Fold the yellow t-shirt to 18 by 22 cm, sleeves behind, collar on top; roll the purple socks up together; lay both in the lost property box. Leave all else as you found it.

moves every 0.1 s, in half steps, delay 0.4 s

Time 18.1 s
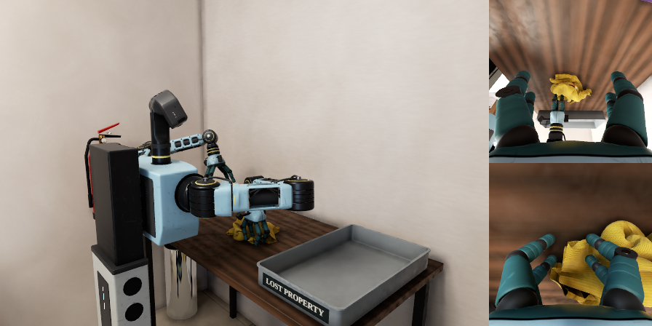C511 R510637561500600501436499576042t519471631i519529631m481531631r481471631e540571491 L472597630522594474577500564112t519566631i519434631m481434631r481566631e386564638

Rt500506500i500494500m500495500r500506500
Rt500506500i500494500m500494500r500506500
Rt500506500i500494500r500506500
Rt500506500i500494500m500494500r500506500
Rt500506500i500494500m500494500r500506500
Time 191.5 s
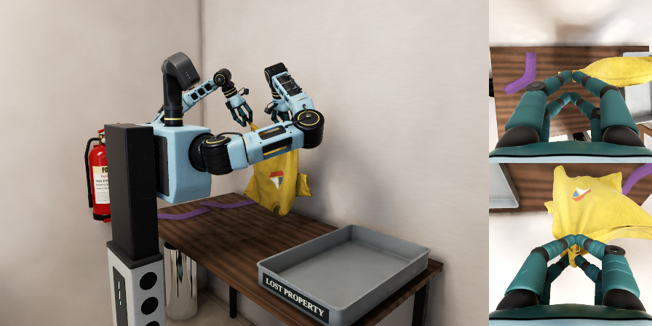C511 R542527583525587543431485570000t518501630i519513630m481512631r481495631e547523499 L502526630547587516557485419000t519510631i519495632m481495631r481505631e414516642

R560500543506500494500t500508496i500488495m500485493r500516492 L557500549506500494500
R560500543507500492500t500509495i500486494m500482492r500518490 L555500549507500492500
R559498542507500492500t500510494i500483492m500480490r500520488 L555500549507500492500
R560498543508500491500t500512493i500481491m500478489r500522487 L555498549508500491500
R560498543508500491500t500513492i500479489m500476487r500524485e490494526 L556500550508500491500
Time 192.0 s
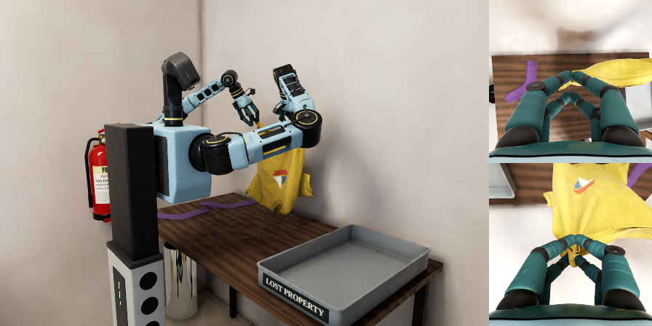C511 R552527591526586544430485570000t518501630i519513630m481512631r481495631e546523503 L511526638548586518557485419000t519510631i519495632m481495631r481505631e419517641

R560498543509500489500 L556500550509500489500
R560500541510500487500 L555504549510500487500
R549506535512500486500 L546512540511500485500
R538518526513500485500 L533524530513500485500
R518538513 L517542514
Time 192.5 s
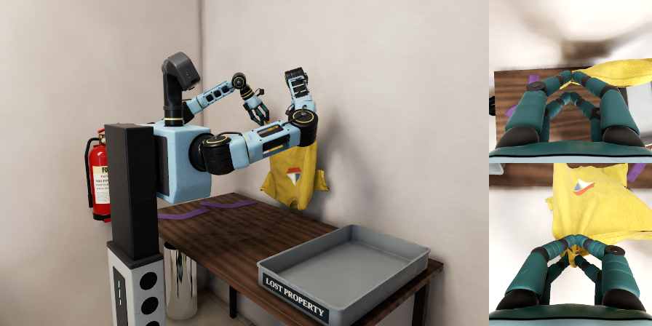C511 R565527601530583548429486569000t518502629i519512630m481512631r481495631e544523509 L524526650552582521556486418000t519510631i519495632m481495631r481505631e427517639

R503556499 L500558500
R485566487501500498500t500510494i500483492m500479490r500521488 L485564487500500500500
R472564477498500503500t500506497i500490496m500486494r500514493 L472564477496500502500
R460554466497500505500t500505498i500491497m500487495r500513494 L459554467495500504500
R452544459496500507500t500507496i500488495m500485493r500515492 L451544461494500506500e457512515
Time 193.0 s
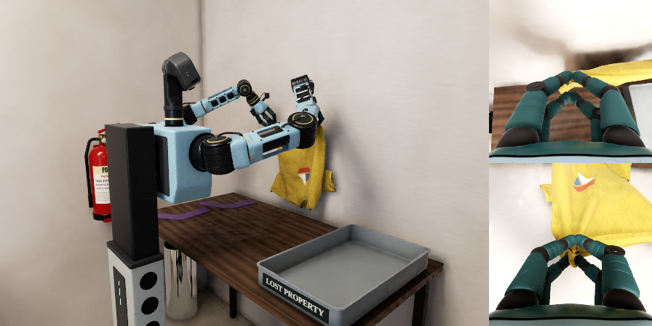C511 R574532608537576553428487568000t518502629i519512630m481512631r481495631e544525512 L533531658559576527554487417000t519510631i519495632m481495631r481505631e430520639

R447538456495500509500t500509495i500485494m500482492r500518490 L447540456494500506500
R445538455493500508500t500510494i500483492m500480490r500520488e508512465 L445538455493500508500
R447540456492500509500t500511494i500481491m500478489r500522487 L447540456492500509500
R450544458492500509500t500513492i500479489m500476487r500524485 L449542460491500511500
R452546459491500511500 L451544461491500511500
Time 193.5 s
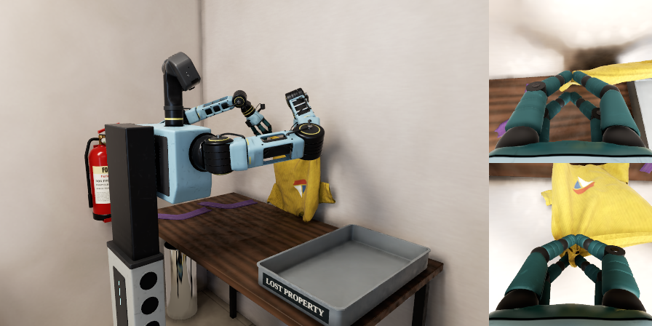C511 R567544602535578552428486569000t518502630i519513630m481512631r481495631e548533504 L526544652558578526555486418000t519510631i519495632m481495631r481505631e422526643

R452546459491500511500 L451546461491500511500
R450544458490500510500 L450546458491500511500
R448544459490498510500 L450546458491500511500
R450544458490498510500 L449546460491500511500
R450546458490500513500 L449544460491500511500
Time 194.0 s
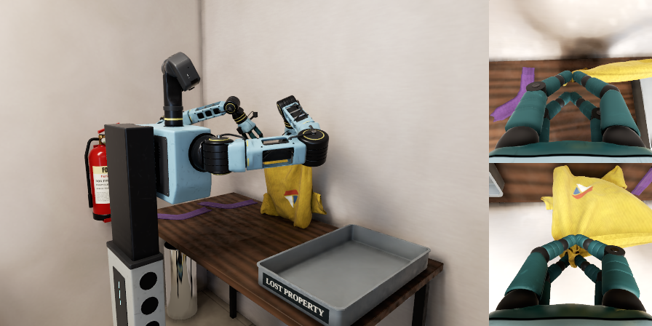C511 R557554593531582548429485569000t518502629i519512630m481512631r481495631e550536496 L515554643553582521556485418000t519510631i519495632m481495631r481505631e414529646

R452546459491500511500 L449546460491500511500
R453546462491500511500 L453544462491500511500
R460536468492500509500 L460536468492500509500
R470526476 L472526477
R483514486 L483514486
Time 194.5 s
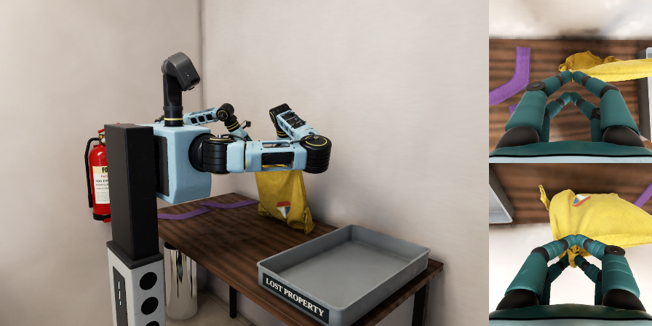C511 R546564584524587543430485570000t518502629i519512630m481512631r481495631e550540490 L504564634547587516557484419000t518510631i519495632m481495631r481505631e407532646

Rt500508496i500486494m500483492r500518490 L492506493
Rt500504498i500492497m500489495r500512494 L498500496499500502500
R499500497499500502500
hold
Rt500507496i500489495m500486494r500514492
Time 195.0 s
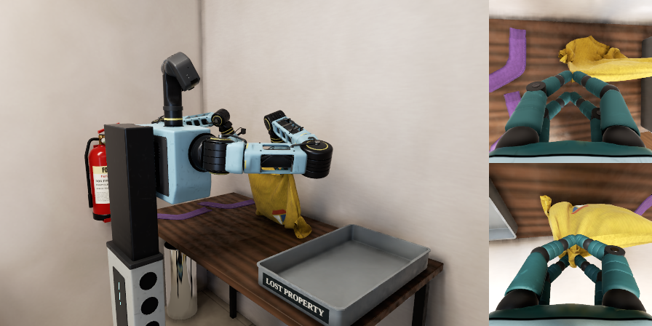C511 R539571578520590539431484571000t518502629i519512630m481512631r481495631e550543487 L497571628543590513558484420000t518510631i519495632m481495631r481505631e403534647

Rt500508496i500487494m500483493r500517491
Rt500510495i500484493m500481492r500519490
Rt500511494i500482492m500479490r500521488
R498498499t500507496i500488495m500484493r500516492
Rt500505498i500492497m500488495r500512494
R494504494 L494504494499500502500
R486512488496500502500 L485512489498502503500
R475522479494500506500t500506497i500490496m500487495r500514493e499502493 L472524480494502506500
R464534470492500509500t500508496i500487495m500484494r500516492e499504486 L463534472492500509500e484506500
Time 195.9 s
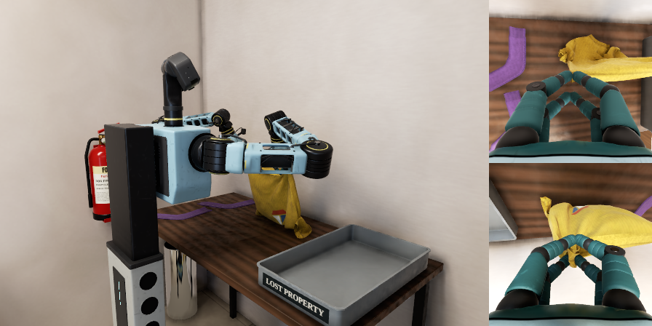C511 R539571578519590539431484571000t518502630i519513630m481512631r481495631e550543486 L497571628542590512558484420000t518510631i519495632m481495631r481505631e403534647

R458540465491500511500t500509495i500485493m500482492r500518490 L457540466490500513500e484504500
R455546461488500514500t500505497i500491496m500488495r500513494 L454544463490500513500
R455548461488500514500 L454548463489500515500
R457548462488500514500 L453548464489500515500
R458548465490500513500t500506497i500489496m500487495r500514493 L455550465488500514500
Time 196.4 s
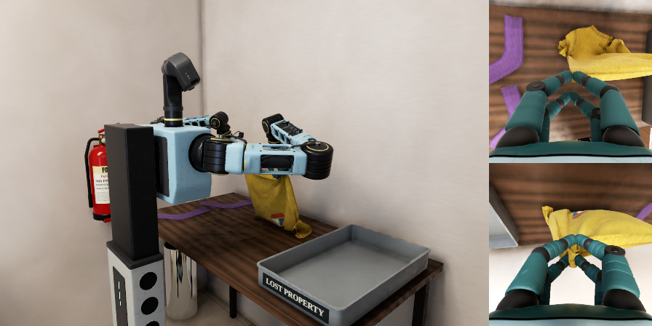C511 R535575574516592536432484571000t518502630i519513630m481512631r481495631e550544485 L493575625538592509558484420000t518510631i519495632m481495631r481505631e401535647

R458550465489500515500t500508496i500487495m500484493r500516491 L455550465488500514500
R458550465489500515500t500505497i500491497m500488495r500513494 L457550466488500514500
R458552465488500514500 L457550466489500515500
R458552465489500512500 L459552467490500513500
R460552466489500512500t500506497i500489496m500487494r500514493 L460552466490500513500
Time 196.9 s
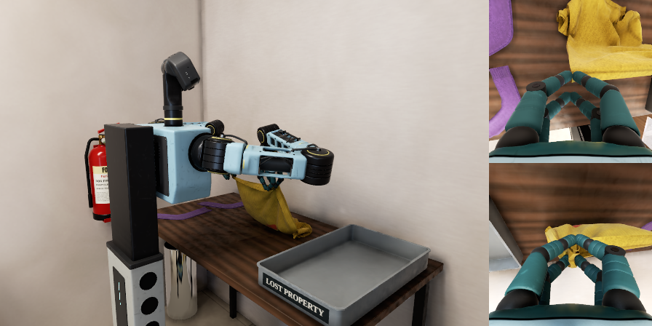C511 R526586566507596528434483573000t518502630i519513630m481512631r481495632e550547481 L483586617529596501560483422000t518510631i519495632m481495631r481505631e397538646

R460554466490500513500t500508496i500487494m500484493r500516491 L460554468490500513500
R461554467490500513500t500509495i500484493m500482492r500519490 L460554468490500513500
R462556469490500513500t500508496i500487494m500484493r500516491 L462556469490500513500
R464558470490500513500t500505498i500491497m500488495r500513494 L462558469490500513500
R464558470490500513500 L464558470489500512500
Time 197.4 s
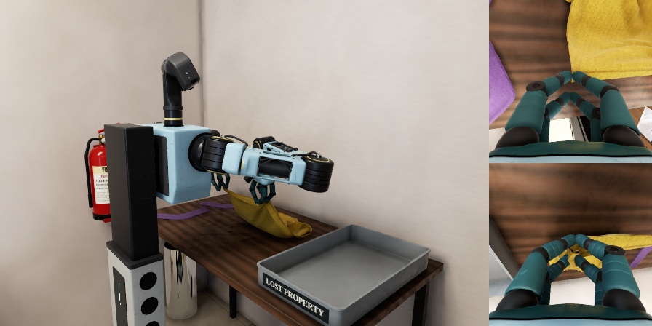C511 R517598558498598520435483574000t518502630i519513630m481512631r481495632e549552478 L474598610520598494562483423000t518510631i519495632m481495631r481505631e394542646

R464558470490500513500 L464558470489500512500
R465558469489500512500 L464558470490500513500
R463558468489500512500 L462558469491500511500e503512499
R463556468490500510500 L462556469493502512500e504514500
R462556469491498508500 L462556469494502510500
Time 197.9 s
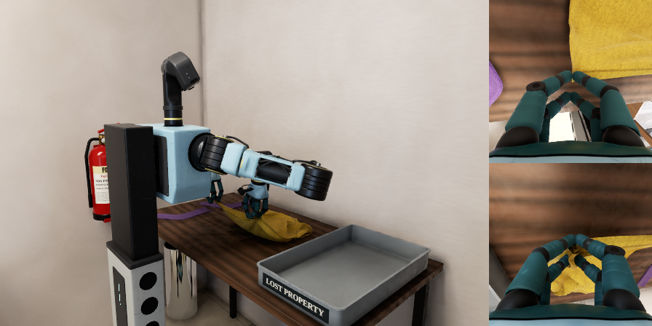C511 R508611552488598513437483576000t518501630i519513630m481512631r481495632e547558476 L466611603510598486563483425000t518510631i519495632m481495631r481505631e393546646

R462554469490498506500t500506497i500489496m500487495r500514493 L461554467496500511500
R459554467490498506500t500508495i500487494m500484493r500517491 L460554466496500511500
R456548464488500505500t500509495i500484493m500482492r500519490 L456546464498500512500
R451540461489500503500t500511494i500482492m500480490r500521488e494518506 L453540462499502513500
R454528463490500501500t500512493i500480490m500477488r500523486 L454528463500502512500
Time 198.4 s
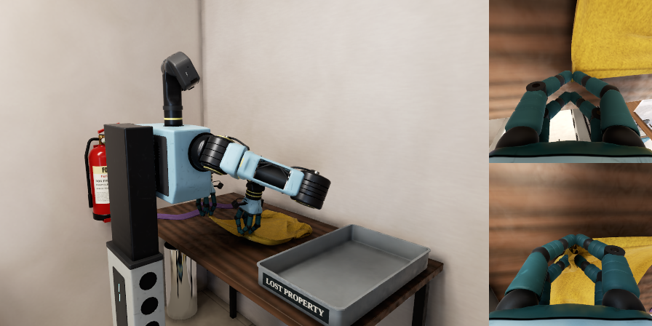C511 R500623545480598504438484577000t518501630i519513631m481512631r481495632e545563474 L458624596501598480564484425000t518510631i519495632m481495631r481505631e393550645

R462518469492498502500t500513492i500478489m500475487r500525485 L462518469
R476508482 L477508480502500505500
R487504490
L496500495
hold
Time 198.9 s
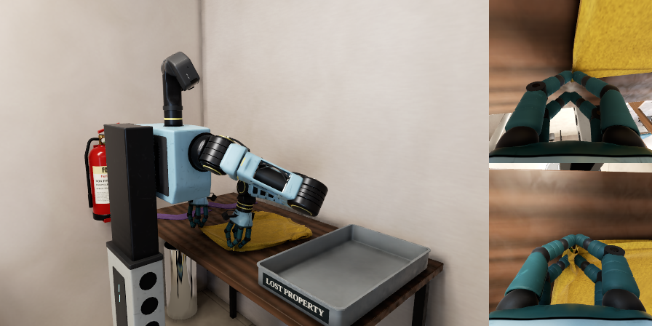C511 R491633537478598496438489578000t518502630i519513630m481512631r481495632e544568475 L448633588492597479565489425000t518510631i519495632m481495631r481505631e395555645

hold
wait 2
R499500497t500508494i500482491m500479489r500520487
R502502497t500493500i500494497m500493496r500503496
R503502495t500481501i500508500m500508499r500485499
R503504495t500478501i500513501m500513500r500480499
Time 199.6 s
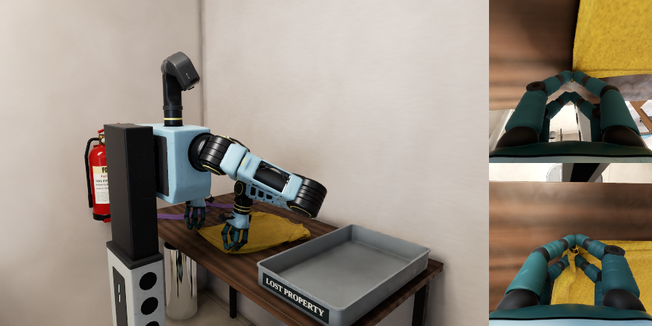C511 R489634535477597495437490577000t518502630i519513630m481512631r481495632e543569475 L446633587491597479565490425000t518510631i519495632m481495631r481505631e395556645

R501504494t500479501m500516501r500479500
R501504494m500510501r500488500
R503502495
R503502495m500501500r500500501
R503502495r500501500
R502504492
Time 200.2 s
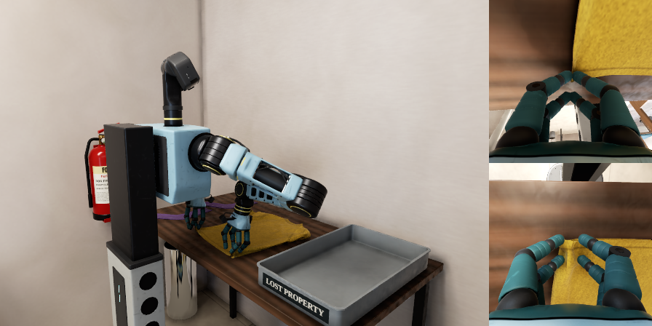C511 R490634534477597495437490577024t518481630i519521630m481521631r481479631e543569474 L446633587491597479565490425000t518510631i519495632m481495631r481505631e395556645

R502504492
hold
R502502497
hold
hold
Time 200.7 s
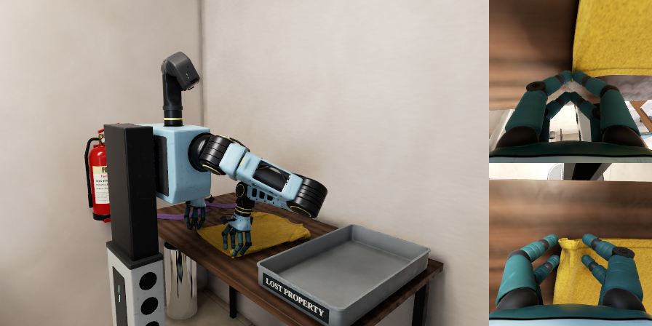C511 R490635534477597495438490577033t518475631i519525631m481525631r481475631e543568473 L446633587491597479565490425000t518510631i519495632m481495631r481505631e395556645

hold
R498484499500500496500
R498464499502500492500
R499442502506500485500
R500446504505500487500
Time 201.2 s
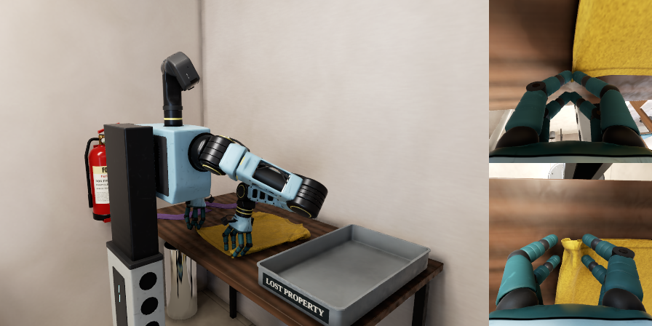C511 R491636533477597495437490577033t518475631i519525631m481525631r481475631e543568472 L446633587491597479565490425000t518510631i519495632m481495631r481505631e395556645

hold
hold
hold
R498498499
hold
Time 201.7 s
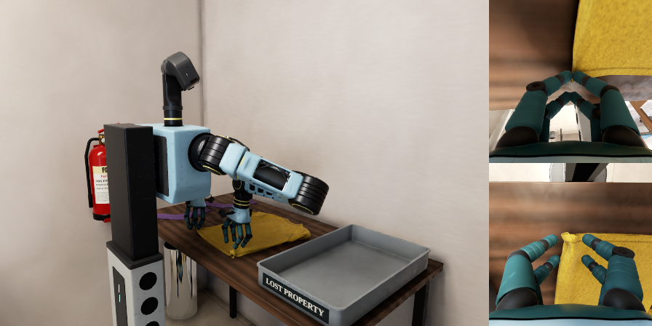C511 R491627533484599497437492577033t518475631i519525631m481525631r481475631e544566473 L446633587491597479565490425000t518510631i519495632m481495631r481505631e395556645

R500498500501500498500
R508496509502500497500
R519490520503500495500
R532484537502500492500
R542478551504500489500
R546474561503500486500
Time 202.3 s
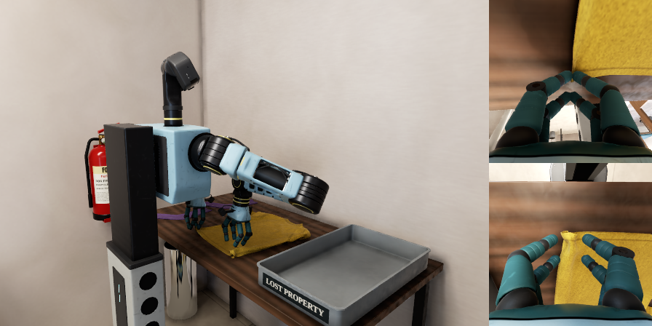C511 R491626534485599497437492577033t518475631i519525631m481525631r481475631e544566473 L446633587491597479565490425000t518510631i519495632m481495631r481505631e395556645

R544474564504500484500
R541472565508500482500
R539472566514500480500
R536470566515500478500
R532470569515500478500e505484551
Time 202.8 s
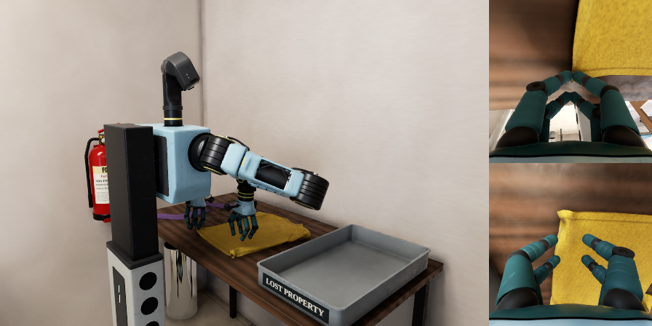C511 R499623542491600499436495577033t518475631i519525631m481525631r481475631e546565479 L446633587491597479565490425000t518510631i519495632m481495631r481505631e395556645

R530470570515500478500
R529470571516500477500
R523470573516500477500
R520470571516500479500
R513476558514500483500
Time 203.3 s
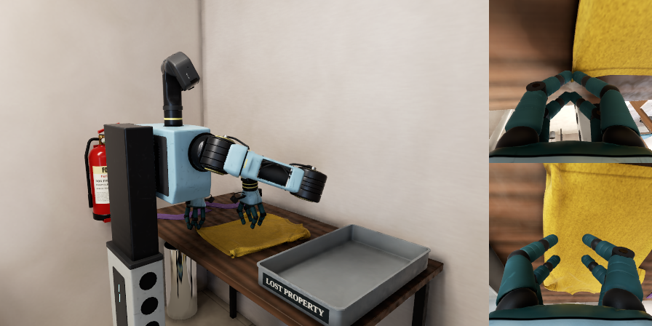C511 R507617558506600507436498577033t518475631i519525631m481525631r481475631e547563490 L446633587491597479565490425000t518510631i519495632m481495631r481505631e395556645

R509482542510500487500
R504490521
R502494508
hold
hold
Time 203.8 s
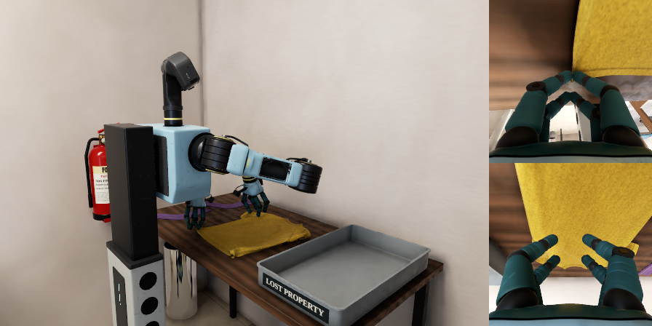C511 R513611574521596518436500577033t518475631i519525631m481525631r481475631e546560502 L446633587491597479565490425000t518510631i519495632m481495631r481505631e395556645

hold
L501500498
L502500497 B500501500
L504500493 B500503500
L506500490 B500505500
L507500488 B500507500
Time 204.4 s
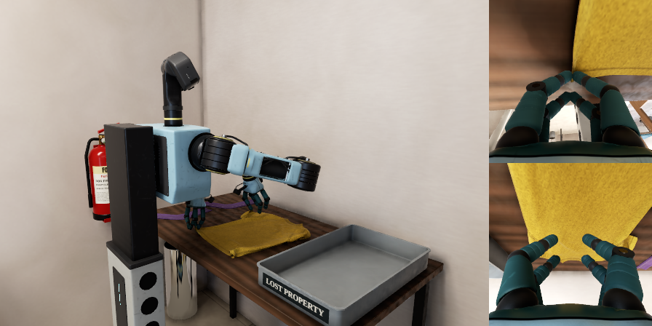C511 R514609577524595520436500577033t518475631i519525631m481525631r481475631e546559504 L446633587491597479565490425000t518510631i519495632m481495631r481505631e395556645

L509500484 B500508500
L513498482 B500510500
L515498478 B500511500
L516500477 B500512500
L517500475 B500513500
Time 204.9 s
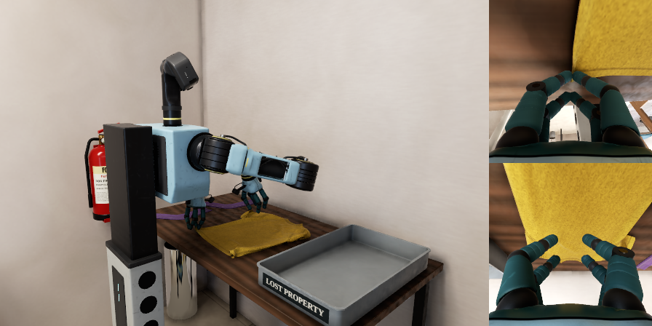C511 R512609579524595520436500577033t518475631i519525631m481525631r481475631e545559506 L446634587491597479565490425000t518510631i519495632m481495631r481505631e396557646

L520500472e542508499 B500514500
L521498471 B500515500
L522498469 B500516500
L522500469 B500516500
L523500467 B500516500
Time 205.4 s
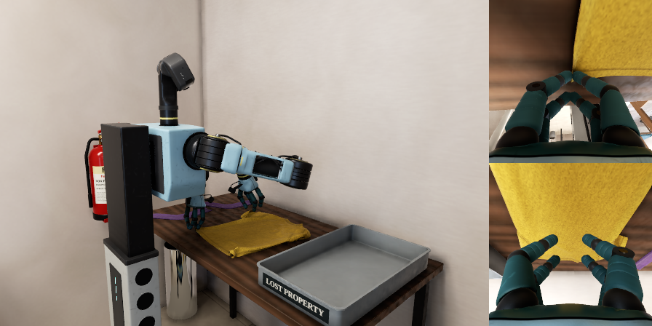C511 R508609583524595520436500577033t518475631i519525631m481525631r481475631e541559511 L446634587490597479565490425000t518510631i519495632m481495631r481505631e399560651

L526500466 B500517500
L526498466 B500517500
L523498467 B500516500
L522498469 B500516500
L522500469 B500516500
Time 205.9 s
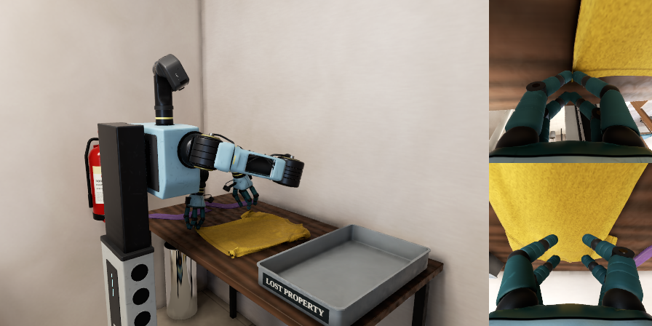C511 R503609590524595520436500577033t518475631i519525631m481525631r481475631e535560517 L446634587490597479565490425000t518510631i519495632m481495631r481505631e404562656

L522500469 B500515500
L520500472 B500514500
L520498472 B500513500
L517498475 B500512500
L516498477 B500511500
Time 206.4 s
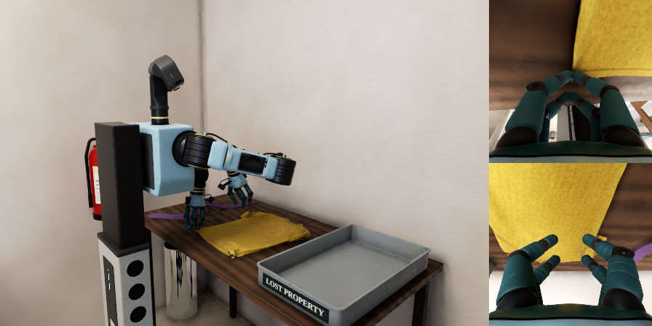C511 R497609597524595520436500577033t518475631i519525631m481525631r481475631e530560524 L446634587490597479565490425000t518510631i519495632m481495631r481505631e408565660

L514500480 B500509500
L512500484 B500508500
L508500486 B500506500
L506498490 B500505500
L505498491
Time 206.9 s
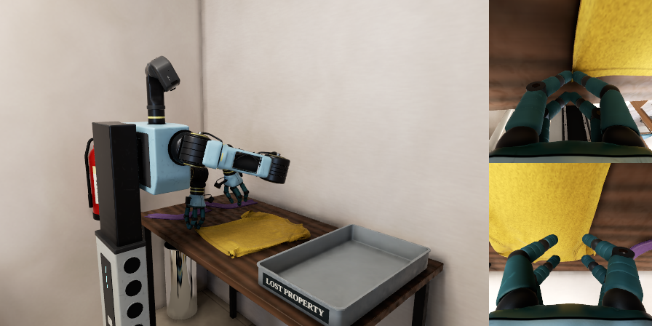C511 R493609602524595520436500577033t518475631i519525631m481525631r481475631e525560529 L446634587490597479565490425000t518510631i519495632m481495631r481505631e410567662

B500501500
hold
hold
L498500499
hold
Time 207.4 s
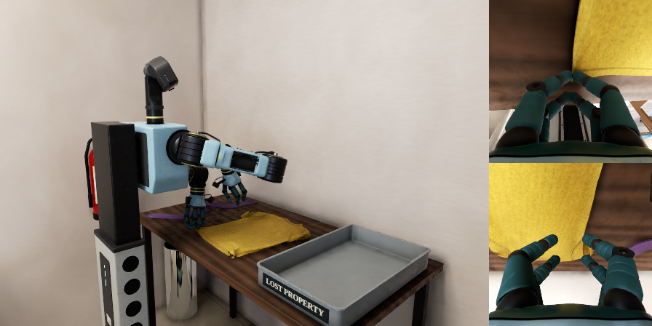C511 R491609604524595520436500577033t518475631i519525631m481525631r481475631e523560531 L446633587491597479565490425000t518510631i519495632m481495631r481505631e411568662

hold
R500504512
R506508526
R511516545499500502500
R514522561
R516524569499500502500
R517526572
